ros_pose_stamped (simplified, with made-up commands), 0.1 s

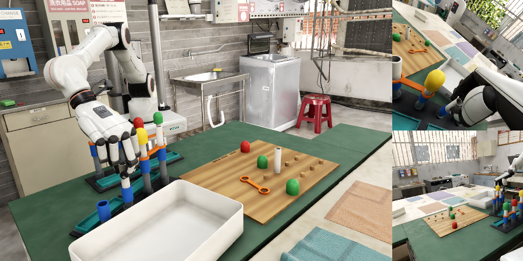R 724 -297 972, 0 3 -100, 91 41 1, 14, tips 22 45 177, 34 81 178, 9 80 178, -14 61 80, -31 59 72. Base. Camera 1417 -451 1317, -82 46 -34, 50 86 -6
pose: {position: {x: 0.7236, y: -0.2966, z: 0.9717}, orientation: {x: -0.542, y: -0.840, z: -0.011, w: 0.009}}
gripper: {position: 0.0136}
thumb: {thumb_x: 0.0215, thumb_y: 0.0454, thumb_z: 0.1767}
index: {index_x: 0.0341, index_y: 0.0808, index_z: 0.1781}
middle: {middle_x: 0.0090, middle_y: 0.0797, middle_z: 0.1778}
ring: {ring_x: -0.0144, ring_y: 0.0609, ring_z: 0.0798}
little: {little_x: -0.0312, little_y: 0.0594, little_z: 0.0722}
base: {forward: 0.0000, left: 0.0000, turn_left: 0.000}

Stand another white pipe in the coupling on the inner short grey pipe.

pose: {position: {x: 0.7233, y: -0.2965, z: 0.9719}, orientation: {x: -0.542, y: -0.840, z: -0.011, w: 0.010}}
gripper: {position: 0.0163}
thumb: {thumb_x: 0.0215, thumb_y: 0.0435, thumb_z: 0.1767}
index: {index_x: 0.0338, index_y: 0.0816, index_z: 0.1777}
middle: {middle_x: 0.0090, middle_y: 0.0813, middle_z: 0.1778}
ring: {ring_x: -0.0148, ring_y: 0.0608, ring_z: 0.0793}
little: {little_x: -0.0304, little_y: 0.0588, little_z: 0.0727}
base: {forward: 0.0000, left: 0.0002, turn_left: 0.000}
